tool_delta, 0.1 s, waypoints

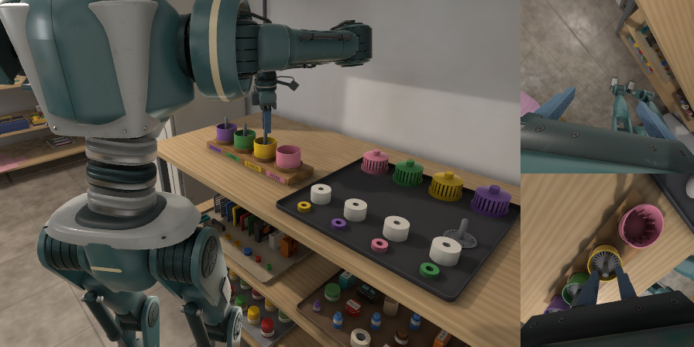R 12 367 1049, 0 100 0, 12 0 -99, 30. L -510 245 976, 0 100 0, 99 0 -17, 110. Base. Camera 502, -1 45 89, 100 2 0

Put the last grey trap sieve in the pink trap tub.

R523527474500500499500 L500500500 B500500500
